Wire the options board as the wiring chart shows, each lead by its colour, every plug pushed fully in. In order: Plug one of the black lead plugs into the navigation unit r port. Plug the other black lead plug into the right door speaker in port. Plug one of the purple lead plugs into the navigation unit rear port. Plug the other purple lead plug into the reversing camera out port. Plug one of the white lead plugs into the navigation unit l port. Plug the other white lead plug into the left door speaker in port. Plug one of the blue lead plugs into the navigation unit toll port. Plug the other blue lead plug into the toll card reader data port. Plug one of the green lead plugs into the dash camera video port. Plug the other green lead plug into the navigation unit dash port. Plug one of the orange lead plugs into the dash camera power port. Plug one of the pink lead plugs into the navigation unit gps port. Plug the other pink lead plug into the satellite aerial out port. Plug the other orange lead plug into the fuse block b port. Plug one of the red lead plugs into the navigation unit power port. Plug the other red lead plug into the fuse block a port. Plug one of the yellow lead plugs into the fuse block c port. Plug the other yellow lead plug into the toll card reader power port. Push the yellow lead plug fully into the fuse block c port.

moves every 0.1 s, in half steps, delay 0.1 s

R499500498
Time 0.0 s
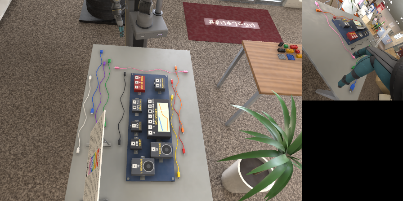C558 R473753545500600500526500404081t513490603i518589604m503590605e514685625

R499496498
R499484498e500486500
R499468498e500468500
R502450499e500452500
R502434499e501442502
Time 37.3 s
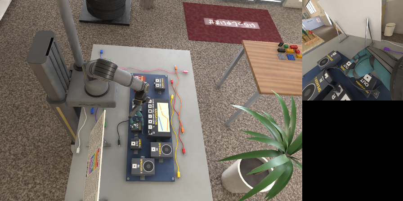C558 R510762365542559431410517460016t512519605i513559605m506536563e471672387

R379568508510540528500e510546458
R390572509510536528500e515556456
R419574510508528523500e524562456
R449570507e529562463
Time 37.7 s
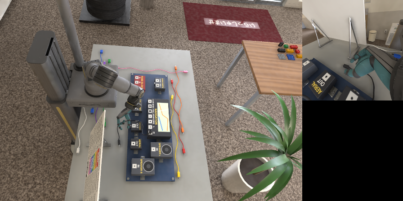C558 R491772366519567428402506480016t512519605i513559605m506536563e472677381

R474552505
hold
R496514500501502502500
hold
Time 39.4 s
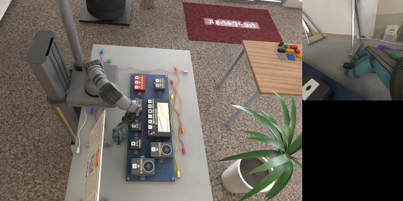C558 R485792353510566425401500487016t512519605i513559605m506536563e477694372

Rt500505500i500495500
Ri500495500
Rt499505500i500495500
Rt499504500i500495500
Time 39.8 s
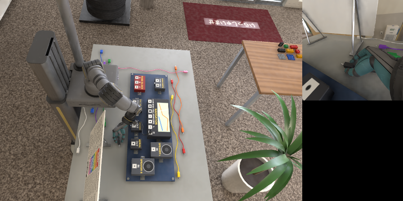C558 R485792353510566425401500487010t513523605i513556606m506536563e477694372

Rt499505500i500494500
Rt499505500i500494500
Rt499505500i500493500
Rt501510497i502489496m500500499
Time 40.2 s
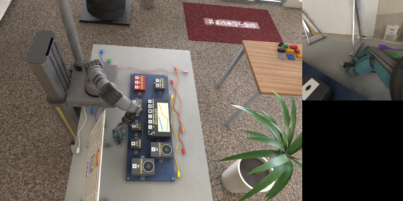C558 R485792353510566425401500487005t513527605i513551606m506536563e477694372

Rt502519492i504480491m500500497
Rt503527487i506474485
Rt502524490i505478489m500500497
Rt501516494i503486494m500500497
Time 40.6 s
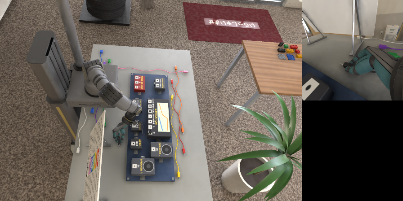C558 R485792353510566425401500487002t514528605i513548605m506536560e477694372

Rt500512496i502489496
Rm500500497
Rt500511496
Rm500500497
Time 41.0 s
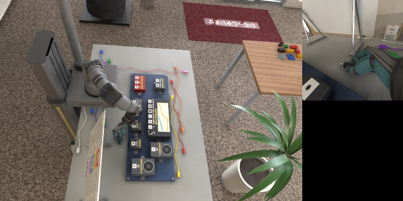C558 R485792353510566425401500487002t514528604i514550606m506537557e477694372

R500496500
R500474500
R502446499m500501498
R503418497501498502500
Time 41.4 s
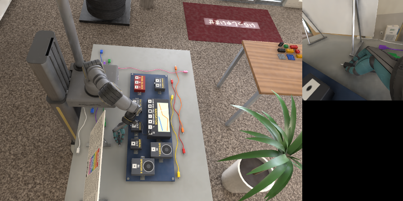C558 R485791353511566425401500487003t513528604i513549606m506537554e477694372

R507398490504494505500e452408539
R514382476512484512500e436392553
R524372461520472522500t501513496i502487495e425388568
R532374449526462530500t502516494i503484493e427396576
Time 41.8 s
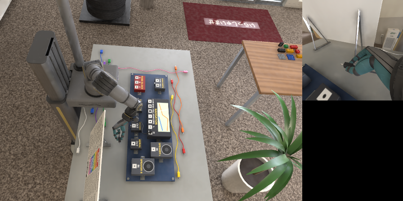C558 R486776351512568428402498482003t513528604i513549606m506538553e471681377

R536384443530458537500t501512496i502488495
R532406449527460536500
R527430457523466532500i501488496
R518456472516476521500
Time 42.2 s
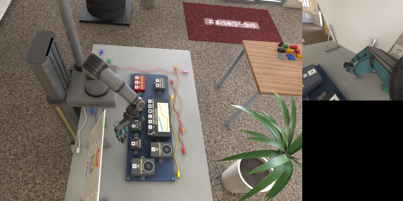C558 R491761344512579440407488465003t513528604i513549605m506538553e461667388

hold
hold
R503496497
hold
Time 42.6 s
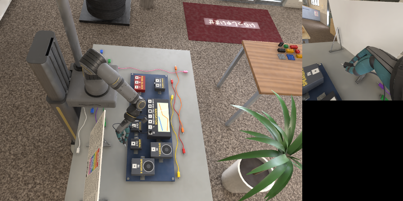C558 R493756341511584447413482454003t513528604i513550606m506538553e459664392

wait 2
R502502499501498502500
R504506494506494508500e508500503
R508510488514486516500e517498510
R512512477522478525500e528496518
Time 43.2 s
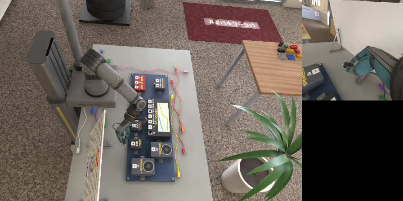C558 R493756341510584447414482453003t513528604i513550606m506538553e459664392

R517510469530470533500e537494523
R524502461534462542500e543496529
R530490454537456549500t502513496i502486495e547498532
R536476449534452553500t502516494i503484493e550500533
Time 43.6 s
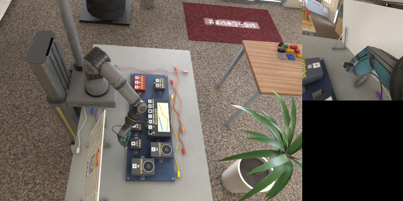C558 R494758337503592460424476440003t513528604i513550606m506538553e464664395

R538462448530452552500t503518493i504482492e548502534
R540456452524454549500t502516494i503484493e542502532
R537454460518460540500t502518493i499482492e534502528
R530460469511470530500t505511497i494488495e526502524
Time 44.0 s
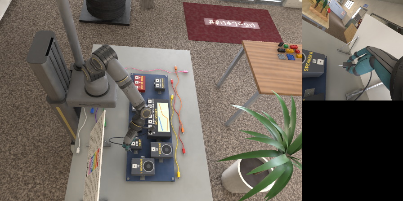C558 R499754330486596475448471420001t512529604i522548605m506538553e471664399

R520472480506480519500t507511497i497488495
hold
Ri500489496
hold
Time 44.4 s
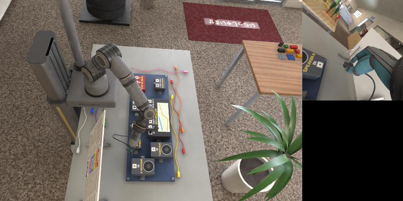C558 R502749327477595477463470412003t515527605i513549605m506538553e474664402

hold
Rt499512496
hold
hold
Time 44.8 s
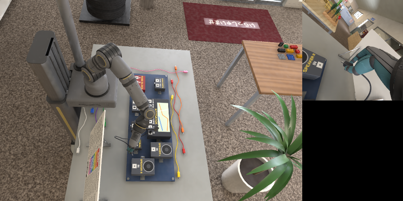C558 R502749326476594477464469412003t517528605i513549605m506538553e474664402

hold
R500500500
hold
hold
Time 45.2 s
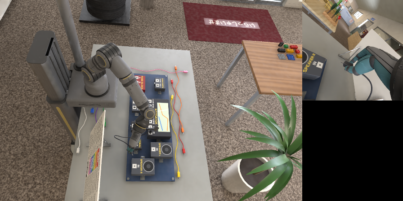C558 R502749326476594477464469412003t516528604i513549605m506538553e474664402

hold
R505504491507492512500t498512496
R512508484515482524500
R521516473522472536500
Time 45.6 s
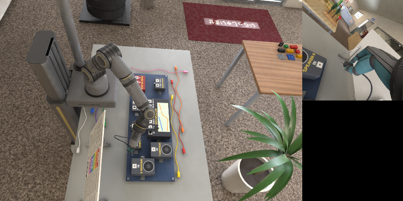C558 R502749326476594477464470412003t516528604i513549605m506538553e474664402

R527522466528464544500
R529528463531460550500
R529534463533458551500
R529542463533456551500t500513496i502486495
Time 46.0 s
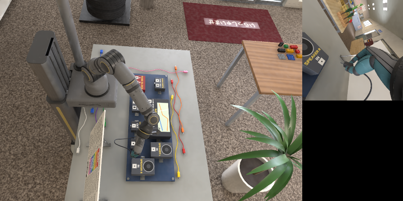C558 R506752322457589485488478403003t514528604i513550605m506538553e478669397

R528550464533458551500t500511496i502488495
R524564470528462544500
R520576476522470534500t500514495i503485494
R511580484514480522500t500512496i502488496
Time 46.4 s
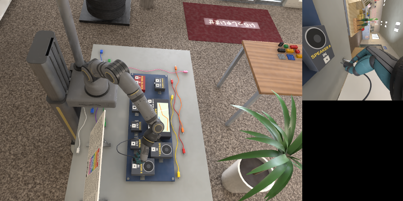C558 R509760316438578488512495401003t514528604i513549605m506538553e483677391

R505574491t500513496i502487496
R501552497t500512496i501488496
hold
hold
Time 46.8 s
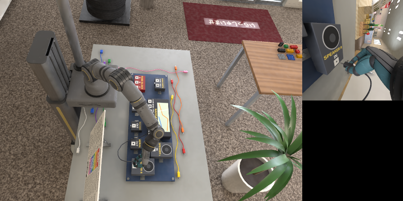C558 R510769315434574488518500402003t514528604i513549606m506538553e487684387

hold
hold
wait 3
R504504498501500506500
R507508497499500512500
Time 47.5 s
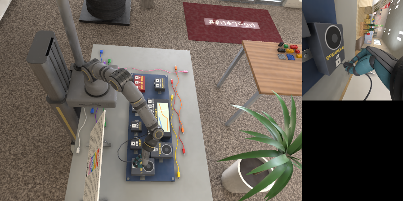C558 R510771315434574488518500402003t514528604i513549606m506538553e488685386

R507510497499500512500
R506510499500500509500
R503508501
R501510502
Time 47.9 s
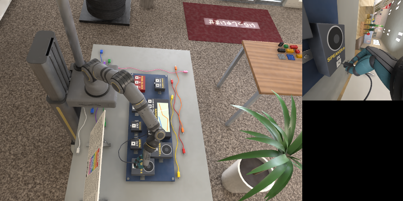C558 R510772314430571487518501402003t514528604i513549606m506538553e490688386

R500510500
R500508500
R500506500
hold
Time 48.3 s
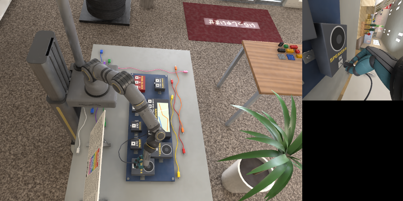C558 R510773315430570488518501402003t513528604i513549606m506538553e490689385

hold
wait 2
R501506502t502514495i503485494
R501512502t501517494i503483493
R500516504t502520492i504480491
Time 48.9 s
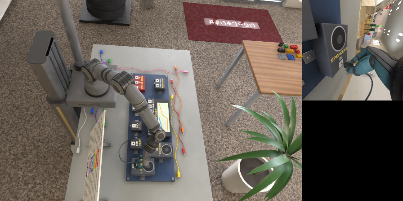C558 R510774315430570488518501402003t513528604i513549605m506538553e490689385

R498520505t503523490i505477488
R499522507t504526488i505474486
R499522507t504529486i506471484
R499522507t505531484i507469481
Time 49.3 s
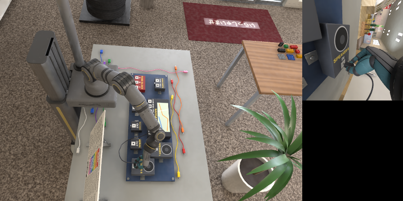C558 R510775315430570487518501402002t513529604i513549605m506538553e491690385

R499524507
hold
hold
hold
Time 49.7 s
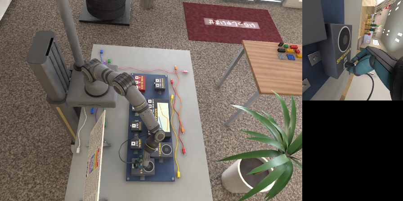C558 R510777315430570487519500402001t512530603i513550605m506538553e491691385

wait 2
R499508503t503515494i503482493
R498504501t501500500i500499500
Rt500499500i500501500
Rt501498500i500501500
Rt500498500i500501499
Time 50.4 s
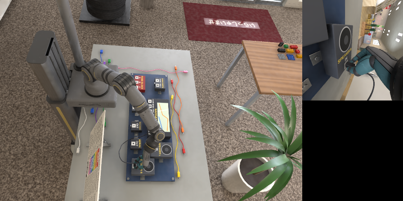C558 R511778315430570487519501402003t511530603i513553606m506538553e491691385

R500498500t500497500i500501499
Rt500497500i500502499
R504494500i500502500
R517480503i500501500
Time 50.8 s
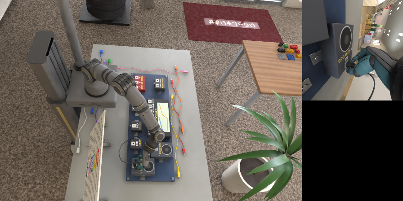C558 R510778315430570488518501402007t511527603i513555605m506538553e491691385

R536460506t501495501i500503501m500499504
R554440509497500499500t501494501i500503500m500500505
R567426514492498497500t501495501i500503500m500500505
R580422532480490489500m499500505
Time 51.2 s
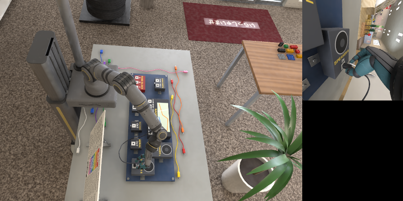C558 R514774316430570487518501402013t511522604i513558606m506537556e491691386

R590424556469482483500m499500504
R594434583461472476500t501499500m500500502
R594442603459466472500m500500502
R589452618462460469500
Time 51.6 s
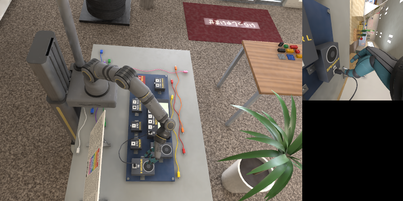C558 R527762322436572474525487404016t512520605i513560605m505537561e493685393

R584460625466458467500
R582464630470456463500
R580468631476454460500
R578472632481452456500
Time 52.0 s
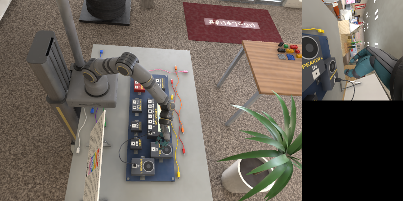C558 R541756338456574448540464415016t513519604i513560605m505537562e493677405

R575474631486450454500
R573476630492450453500
R573476630498450451500
R571478630504450450500
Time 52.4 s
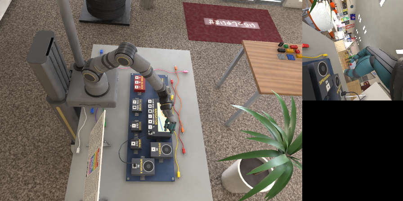C558 R553752357488575434549447431016t513519604i513560605m505537562e491672414

R571478630508450448500
R570480629514452448500
R570480629519452448500
R571482626524452450500
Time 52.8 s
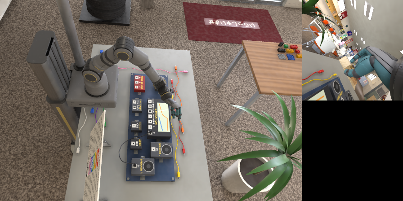C558 R565748377524574438550435442016t513519604i513560605m505537562e489669419

R571482626528452450500
R571484626532452453500
R570484624534452454500
R571484626538452457500
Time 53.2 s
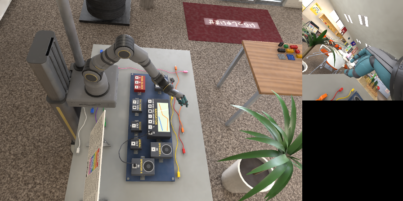C558 R576746394553571454546430445016t513519604i513560605m505537562e489669422

R570486624541452460500
R569488622540454462500
R566488615540456467500e532532494
R556490598534464472500
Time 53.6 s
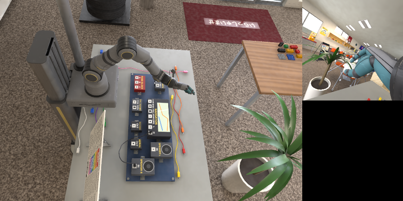C558 R588743416578561486544431442016t513519604i513560605m505537562e493672423

R544492575528472479500
R527494547
R515496524510490493500
hold
